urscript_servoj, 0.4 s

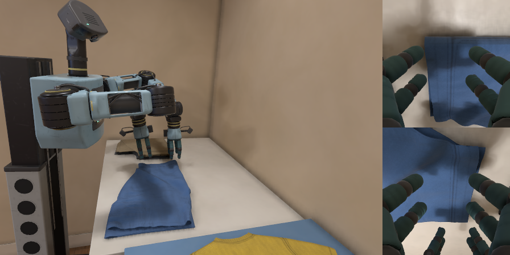R joints 96 -9 -101 106 81 -81 21, 290 121 93, 20 1 -98, -8 100 0, 47, tips 18 -32 131, 19 32 131, -19 32 131, -19 -32 131. L joints 105 44 -118 116 -91 69 -17, 428 153 76, 6 0 -100, 6 -100 0, 47, tips 19 32 131, 19 -31 131, -19 -32 131, -19 32 131. Torso joints 649. Base. Camera 304 -890 492, 18 95 -26, 98 -17 7
servoj([1.6736, -0.1562, -1.7702, 1.8414, 1.4156, -1.4080, 0.3665]) # right
rq_move(147) # right
set_thumb([0.018, -0.032, 0.131]) # right
set_index([0.019, 0.032, 0.131]) # right
set_middle([-0.019, 0.032, 0.131]) # right
set_ring([-0.019, -0.032, 0.131]) # right
servoj([1.8293, 0.7641, -2.0517, 2.0178, -1.5959, 1.2041, -0.2889]) # left
rq_move(148) # left
set_thumb([0.019, 0.032, 0.131]) # left
set_index([0.019, -0.031, 0.131]) # left
set_middle([-0.019, -0.032, 0.131]) # left
set_ring([-0.019, 0.032, 0.131]) # left
set_torso([0.649])
set_base([0.000, 0.000, 0.0000])

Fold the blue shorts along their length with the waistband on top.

servoj([1.6197, -0.2454, -1.8259, 1.7164, 1.3796, -1.3816, 0.3603]) # right
rq_move(146) # right
servoj([1.7687, 0.7548, -2.0681, 1.9785, -1.6051, 1.1639, -0.3154]) # left
set_index([0.019, -0.032, 0.131]) # left
set_middle([-0.019, -0.033, 0.131]) # left
set_base([0.000, 0.000, 0.0001])
